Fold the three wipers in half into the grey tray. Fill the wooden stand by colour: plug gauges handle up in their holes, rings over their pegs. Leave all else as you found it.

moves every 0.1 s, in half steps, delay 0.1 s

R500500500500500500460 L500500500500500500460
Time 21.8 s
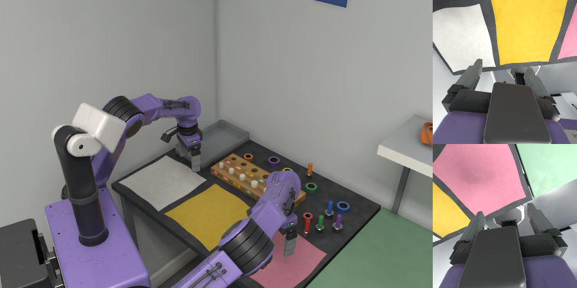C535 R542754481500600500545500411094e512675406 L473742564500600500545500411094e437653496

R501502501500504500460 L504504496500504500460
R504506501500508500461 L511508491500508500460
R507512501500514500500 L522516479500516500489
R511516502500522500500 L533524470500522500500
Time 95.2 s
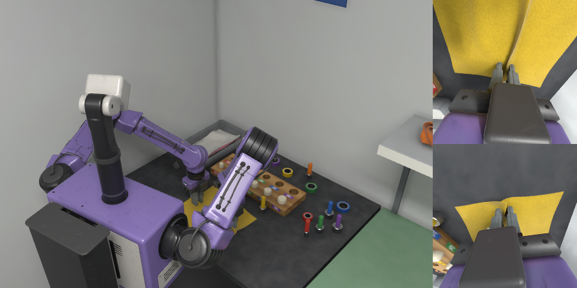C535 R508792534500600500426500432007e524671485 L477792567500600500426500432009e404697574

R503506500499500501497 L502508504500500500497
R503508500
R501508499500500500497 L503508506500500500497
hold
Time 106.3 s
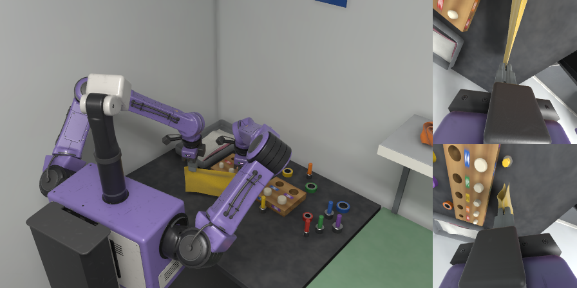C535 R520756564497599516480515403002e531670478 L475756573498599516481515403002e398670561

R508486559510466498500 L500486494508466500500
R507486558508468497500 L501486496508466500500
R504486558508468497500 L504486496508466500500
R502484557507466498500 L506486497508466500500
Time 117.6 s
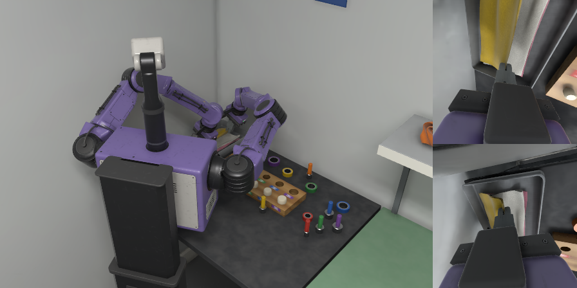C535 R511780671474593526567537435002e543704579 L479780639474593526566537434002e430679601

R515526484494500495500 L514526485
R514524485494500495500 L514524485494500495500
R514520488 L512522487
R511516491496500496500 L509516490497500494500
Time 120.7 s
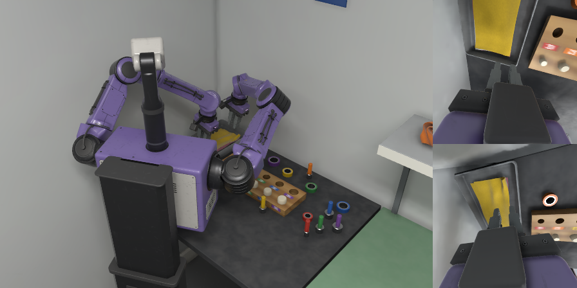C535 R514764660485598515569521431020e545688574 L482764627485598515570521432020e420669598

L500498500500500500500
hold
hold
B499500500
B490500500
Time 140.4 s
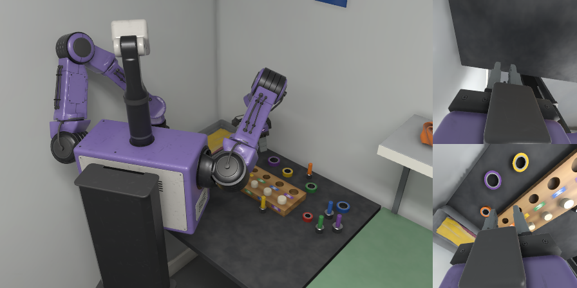C535 R546764616517598506529501404036e538658546 L444753587500600500571500430020e393635566

R599510466504472490500
R599512466504472490500e544498464
R599514466505472488500e543500466
R601514468505472488500e541502464
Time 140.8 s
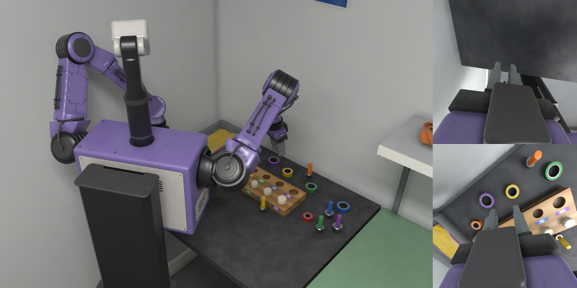C535 R562766611521597512544501410036e546658540 L444753587500600500571500430020e392635566

R599514466505472488500e544506464
R598514468505474491500e545510463
R591512469505476491500
R582512473505478491500
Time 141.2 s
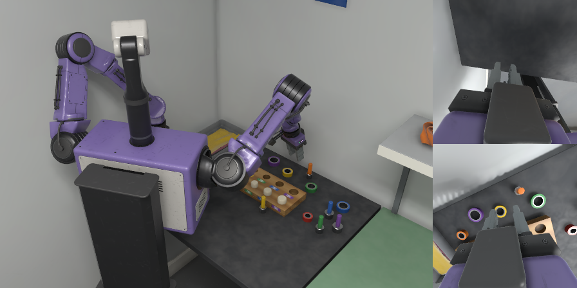C535 R579768605524595518558501418036e554659534 L444753587500600500571500430020e392635566

R564508478504482493500
R547506484503486494500
R528504490
hold
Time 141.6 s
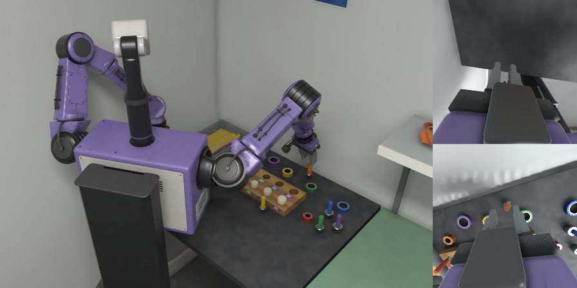C535 R588770602526594522565500424036e559661530 L444753587500600500571500430020e393635566

hold
hold
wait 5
R501506501
R503516503
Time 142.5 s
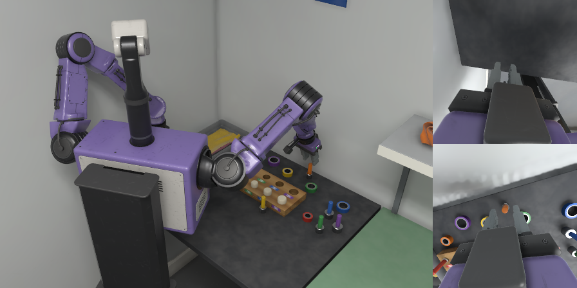C535 R589770602526594523565500424036e559661530 L444753587500600500571500430020e393635566

R506530505
R506540508
R507546507
R506548505
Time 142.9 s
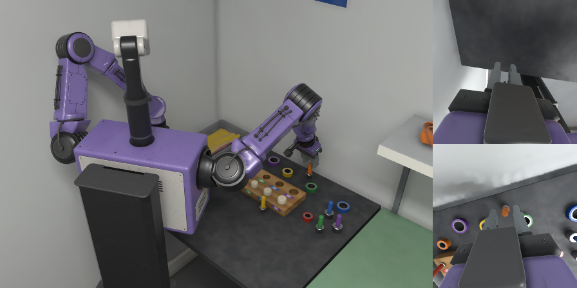C535 R590776603526594522565500424036e560666533 L444753587500600500571500430020e393635566

R503542503e495524523
R500532500e495518520
R500518500
R500508500
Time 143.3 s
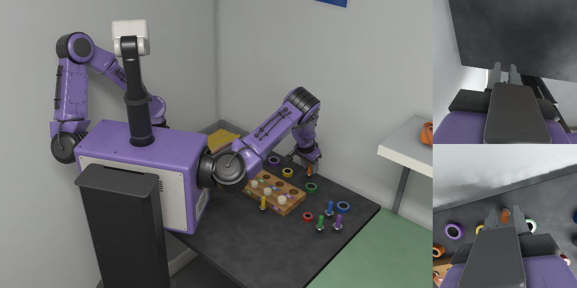C535 R590782603526594522565500424036e559669536 L444753587500600500571500430020e393635566

hold
hold
hold
R500500500500500500492
hold
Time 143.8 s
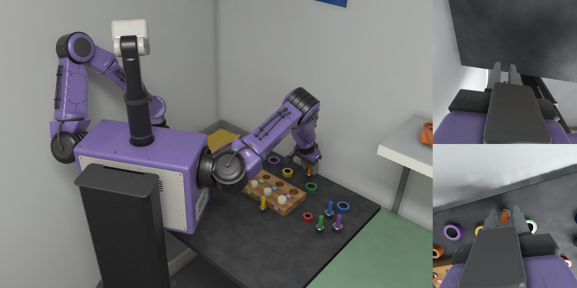C535 R590782603526594523565500424036e559670536 L444753587500600500571500430020e393635566

R500500500500500500492
hold
R499500499500500500492
hold
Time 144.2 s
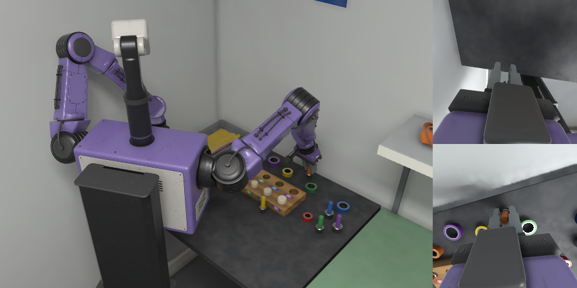C535 R590782604526594523565500424015e559670536 L444753587500600500571500430020e393635566

R499500499500500500493
hold
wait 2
R497490500
R494480500
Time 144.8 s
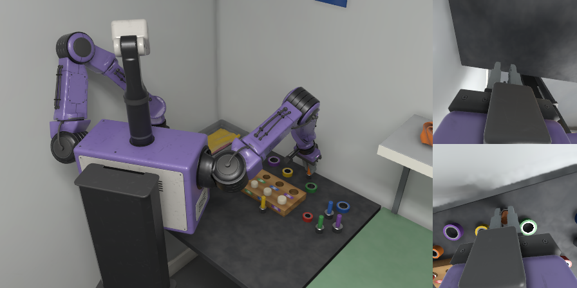C535 R590782603526594523565500424015e559669536 L444753587500600500571500430020e393635566

R487464505
R479456505497502500500
R461456510
R441462514500504500500
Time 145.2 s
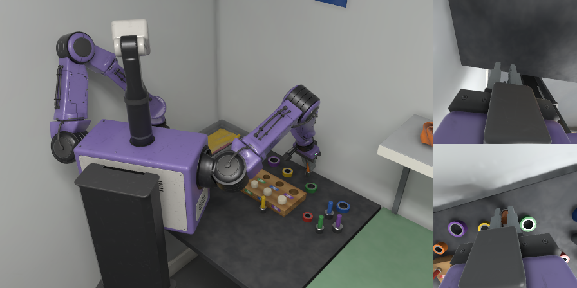C535 R588777604526594522565500424015e558665535 L444753587500600500571500430020e393635566

R423470519500504500500
R415476522500504500500e450468527
R409482522e445472531
R406484522500504500500
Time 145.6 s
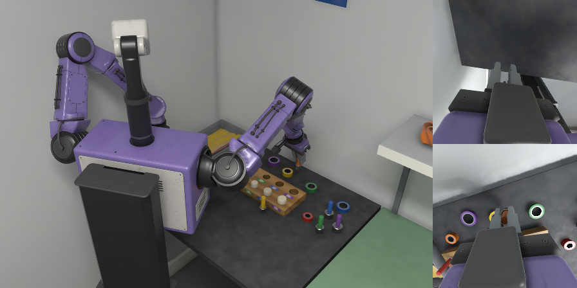C535 R575772607527594521563500423015e550659538 L444753587500600500571500430020e393635566

R403486522
R403486522500504500500
R405488521500504500500
R405490521500504500500e444486528
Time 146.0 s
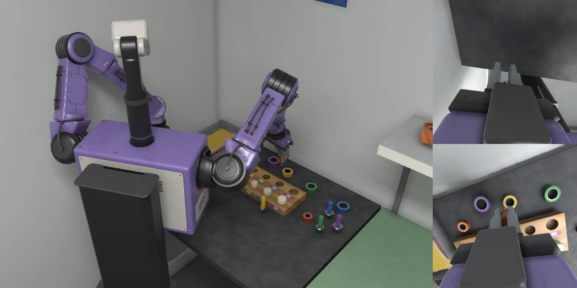C535 R559770611527594521562500421015e541656543 L444753587500600500571500430020e392635566

R403494519500504500500e443490526
R404496518e442494528
R403500517499504501500e443498526
R406502517
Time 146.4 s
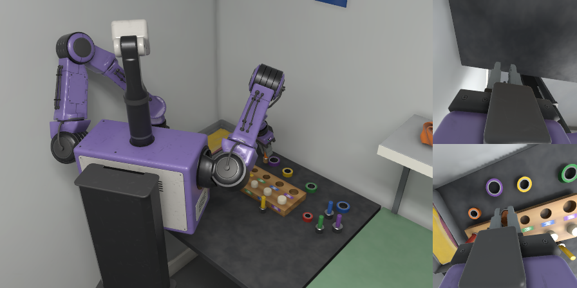C535 R543769614528594520560499420015e531655547 L444753587500600500571500430020e393635566

R413508515
R424512514501502501500
R442514512
R458512510
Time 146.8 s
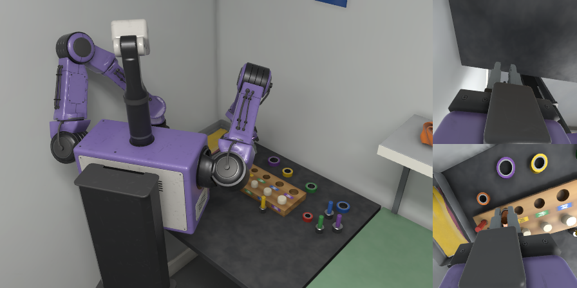C535 R529770617528594519558500419015e524656551 L444753587500600500571500430020e393635566

R476506505
hold
hold
hold
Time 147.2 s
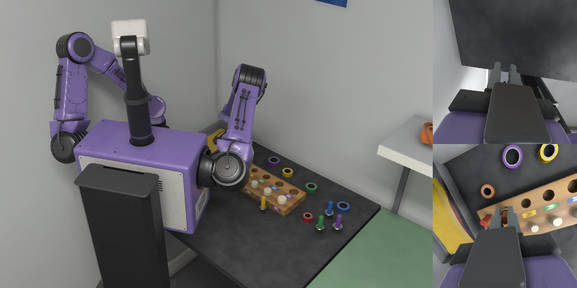C535 R525771618527594520558500419015e522657552 L444753587500600500571500430020e393635566

hold
R500502500
R500506500
R499512499
R499512499
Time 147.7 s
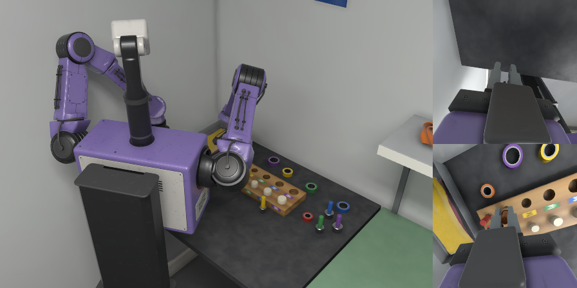C535 R525772618527594520558500419015e522658553 L444753587500600500571500430020e393635566

R499512501
R499512501
R500514500
R500514500
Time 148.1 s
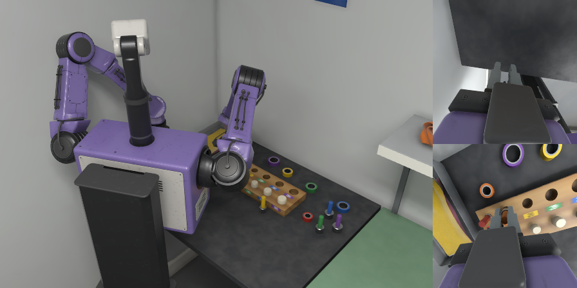C535 R525775618527594520558500419015e522659554 L444753587500600500571500430020e393635566

R501514499
R500500500
hold
hold
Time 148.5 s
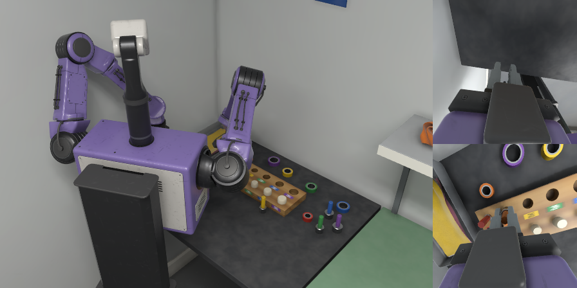C535 R525775618527594520558500419015e522659554 L444753586500600500571500430020e393635566

hold
hold
hold
hold
